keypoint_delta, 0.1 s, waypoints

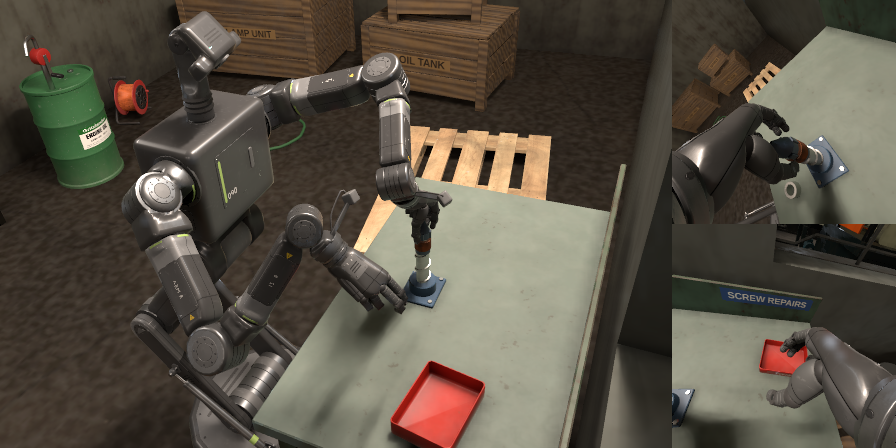R 27 832 882, 30 91 28, 69 0 -73, 65, tips 15 7 124, 23 87 126, 6 87 125, -10 40 66, -21 39 60. L 134 882 1143, 0 100 0, -52 0 -85, 52, tips 15 -13 124, 23 -79 125, 6 -81 125, -10 -41 60, -22 -40 55. Base. Camera 1072, -5 59 80, 100 8 0

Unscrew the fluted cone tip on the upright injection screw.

R499500500497500503503499496t500499500i500500500m500500500r500500500l501500500 L500500500473501538525501461t501498501i500501500m500502501r500502504l501502503 B500500500
